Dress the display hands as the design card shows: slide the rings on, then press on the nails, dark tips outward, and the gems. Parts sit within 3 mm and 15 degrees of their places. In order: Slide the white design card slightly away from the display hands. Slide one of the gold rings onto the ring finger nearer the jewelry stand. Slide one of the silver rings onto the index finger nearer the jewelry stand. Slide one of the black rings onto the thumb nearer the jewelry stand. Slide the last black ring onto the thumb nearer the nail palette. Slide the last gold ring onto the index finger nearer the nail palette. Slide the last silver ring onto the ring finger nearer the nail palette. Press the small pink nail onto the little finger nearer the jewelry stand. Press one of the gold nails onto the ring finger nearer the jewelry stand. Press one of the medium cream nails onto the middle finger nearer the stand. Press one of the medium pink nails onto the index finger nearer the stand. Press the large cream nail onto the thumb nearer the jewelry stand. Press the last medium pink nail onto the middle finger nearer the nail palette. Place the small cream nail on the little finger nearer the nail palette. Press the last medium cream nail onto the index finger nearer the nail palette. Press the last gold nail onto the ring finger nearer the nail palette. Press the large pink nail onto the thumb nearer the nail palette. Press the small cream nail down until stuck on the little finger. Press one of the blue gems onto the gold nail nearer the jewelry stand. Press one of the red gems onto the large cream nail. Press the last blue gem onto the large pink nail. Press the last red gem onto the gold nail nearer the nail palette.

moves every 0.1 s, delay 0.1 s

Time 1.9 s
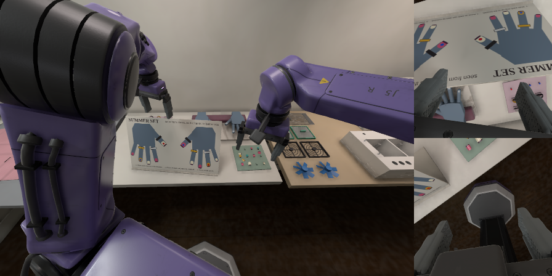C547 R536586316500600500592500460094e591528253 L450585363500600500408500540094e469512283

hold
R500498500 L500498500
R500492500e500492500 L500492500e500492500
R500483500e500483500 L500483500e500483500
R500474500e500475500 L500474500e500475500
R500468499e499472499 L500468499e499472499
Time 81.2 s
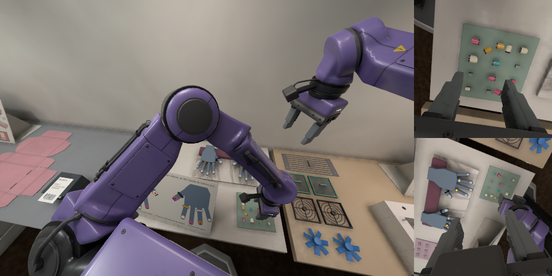C547 R565574323500600500537500407060e597527246 L552653293499600500512500599052e491541302

L518534544e498554527
L510530546e496544520
L504522537e497528511
L502514525e497518507
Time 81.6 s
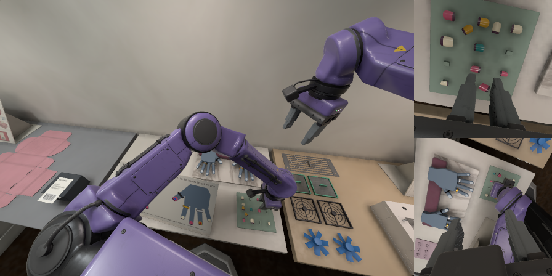C547 R565574323500600499537499407060e597527246 L561665303500600500512500599022e493561310

L501507513e498508503
Le499502501
hold
hold
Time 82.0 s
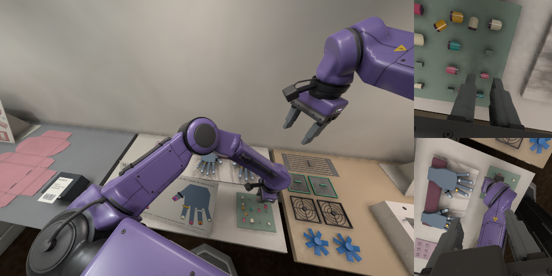C547 R565574323500600500537500407060e597527246 L561669310500600500512500599022e492565312

hold
L500504500
L500508500500501500500
L500511500
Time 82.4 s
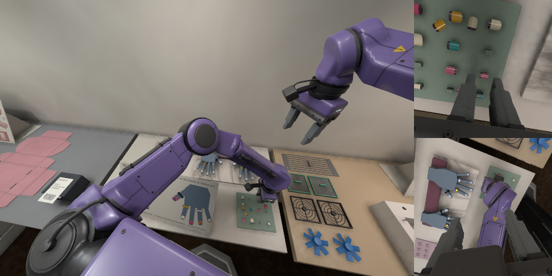C547 R565574323500600499537500407060e597527246 L561670310500600500512500599022e493566312

L500511501
L500510501
L499508500
hold
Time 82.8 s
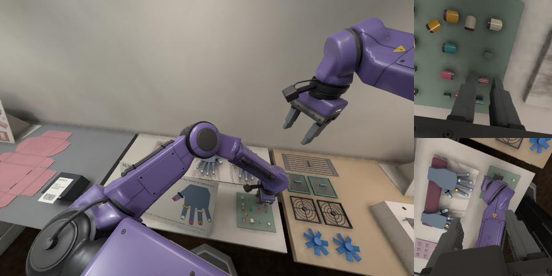C547 R565574323500600499537500407060e597527246 L561673310500600500513500599022e493568312

L500501500
hold
L500500500500500500487
hold
hold
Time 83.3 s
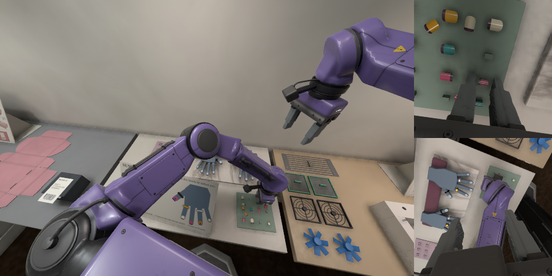C547 R565574323500600499537500407060e597527246 L561674310500600500513500599012e494569311

hold
L500500500500500500497
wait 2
L500495500
L500489500
L499480500
L496473502500502500500
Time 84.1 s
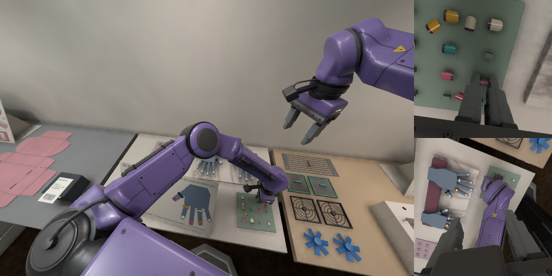C547 R565574323500600499537500407060e597527246 L561673310500600500513500599012e493568311

L484463508501504500500
L471457515502507499500e468462515
L455463523503508499500e456461519
L444475529503509499500e449468521
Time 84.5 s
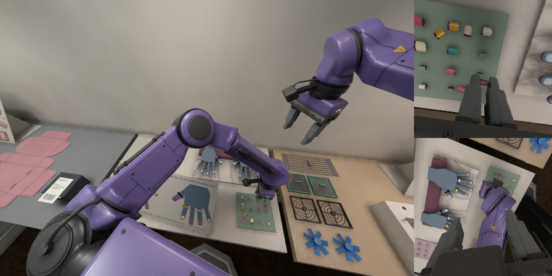C547 R565574323500600499537500407060e597527246 L557661312501600502516498599012e488558314

L437488532503509500500e447476520
L435496533503509500500e445482518
L435500533503509500500e444489516
R500500500 L435501533502509500500
